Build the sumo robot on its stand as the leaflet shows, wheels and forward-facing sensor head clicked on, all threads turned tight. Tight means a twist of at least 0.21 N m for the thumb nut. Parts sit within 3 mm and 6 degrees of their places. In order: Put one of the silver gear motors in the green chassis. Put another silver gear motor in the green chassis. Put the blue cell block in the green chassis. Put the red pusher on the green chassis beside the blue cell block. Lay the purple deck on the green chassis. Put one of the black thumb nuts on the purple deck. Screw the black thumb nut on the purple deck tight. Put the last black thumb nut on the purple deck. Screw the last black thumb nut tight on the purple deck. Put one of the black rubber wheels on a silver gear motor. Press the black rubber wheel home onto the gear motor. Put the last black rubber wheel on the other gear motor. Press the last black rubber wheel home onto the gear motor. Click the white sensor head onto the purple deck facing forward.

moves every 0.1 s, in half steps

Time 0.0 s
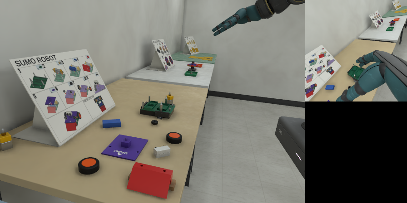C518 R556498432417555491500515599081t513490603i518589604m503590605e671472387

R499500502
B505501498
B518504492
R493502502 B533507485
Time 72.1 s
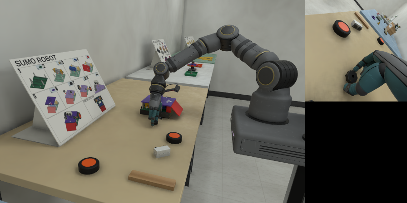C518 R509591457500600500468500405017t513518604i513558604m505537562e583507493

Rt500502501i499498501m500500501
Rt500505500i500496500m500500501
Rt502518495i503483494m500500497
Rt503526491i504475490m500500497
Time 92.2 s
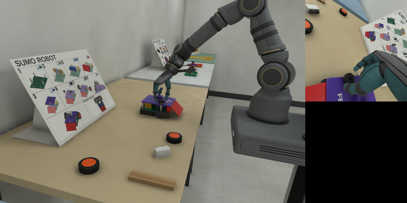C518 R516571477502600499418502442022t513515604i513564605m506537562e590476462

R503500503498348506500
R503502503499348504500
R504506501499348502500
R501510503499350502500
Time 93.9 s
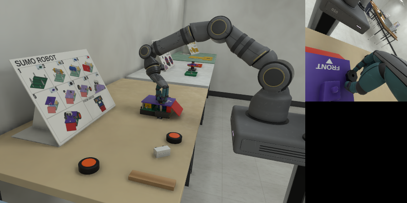C518 R516574477499600500555500416015t513519604i513558605m506537562e568499473

R500500500500528500500t500503500i500495500
R500500500500566500500t500503500i500497500
R500498500500604500500i500501500
R501498503500630500500t501504499i501494498e562434493
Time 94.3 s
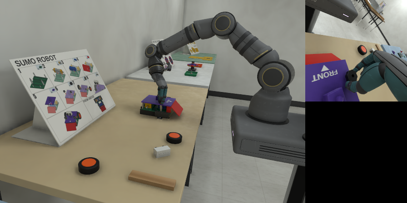C518 R516574477499600500528501404014t512520604i513557606m506537562e572495474

R501498503498642499500t502514497i502483495m500500498
R501498503498648499500t504523492i504475490m500500497
R504498501498650499500t505526491i504476490
R504498501500650500500t505527490m500500497
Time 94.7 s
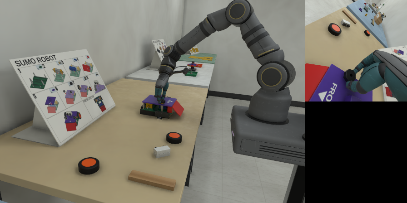C518 R516574477500600500441500419010t511522604i513551604m506537559e583483470

R504498500500648500500
R503498499500648500500m500500497
R503498497500642500500t507527490i504479491
R503498497500614500500
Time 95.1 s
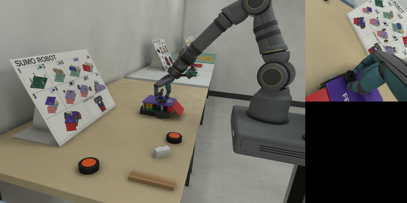C518 R516574478501600500401501488009t508522604i513551604m506537556e593475460

R502498494500580500500t510527490m500500498
R500500494500556500500
R498500493500544500500
R498500493500538500500t510526490m500501498
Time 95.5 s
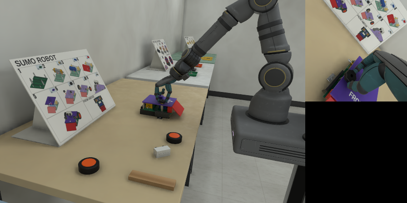C518 R517574478501600500402501520009t508522604i513552605m506537555e595473454

R496500492500536500500
R496502492500536500500
R496502492500538500500
R496502494500540500500
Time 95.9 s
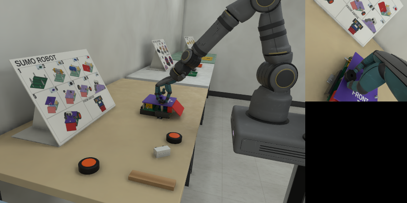C518 R517574478500600499410501543010t509523604i513552605m506538553e592473445

R494502493502542501500
R494500493503544499500t510526490e467526392
R492498493503544499500
R492498493503544499500
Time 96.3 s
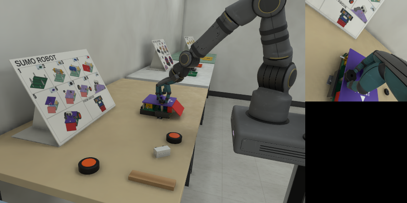C518 R517574478501600499424501565010t509522604i513552605m506538553e587476430

R492500493502548501500e470554391
R492500493502574501500t511526490e461588368
R491500495503606499500e448632353
R489498494503630499500e436664366
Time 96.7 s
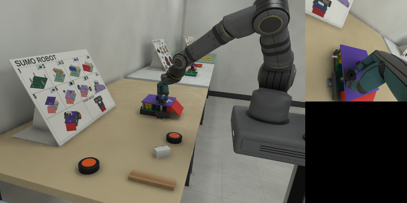C518 R517574478500600498459502591010t512523604i513553605m506538553e581488410

R490498492503642499500
R490498492504646500500
R489500496503648499500
R490502498503648499500
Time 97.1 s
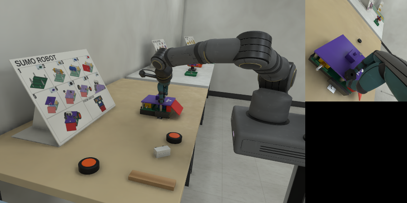C518 R517574477499600499529501596010t512523604i513554605m506538553e569511401

R490504498501644498500
R492504499501606496500
R493502502501562496500t504524491i505474488
hold
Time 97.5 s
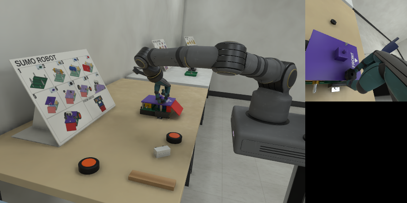C518 R517574476500600500582500557009t511524604i513554605m506538553e559519411

hold
hold
hold
Rt504513496i503485495
R494496504498490499500t500501500i500498500
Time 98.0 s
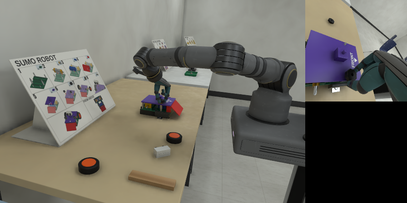C518 R517574476500600500584500555009t510524603i513555605m506538553e558519412

R492492504497448501500t500499500i500501500e524488464
R493486506497400501500t500498500e552470434
R495482502500364500500t501498500i500500499
R498484499501348498500t501498500i501499499
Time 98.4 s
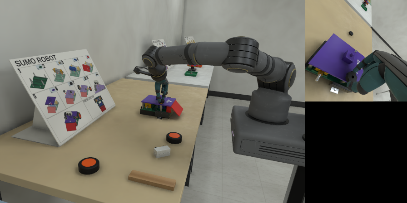C518 R515572477499600498545502589014t509522604i512559606m506538553e564515405

R501488498503342499500t502493500i501505499m500499503
R503494499503342499500m500499506
R504500500503346499500t502495500i500504500m500498506
R504504500503354499500t502498501m499500505
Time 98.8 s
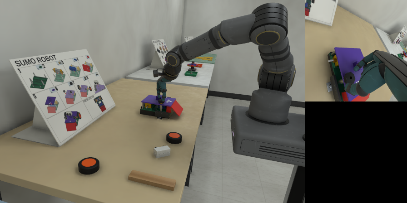C518 R516572477501600498460502592021t511516604i513563605m506536559e579495404

R502502501502380501500m499500504
R498496499503408503500
R496494499500432504500m500500502e544440623
R497494501500444504500
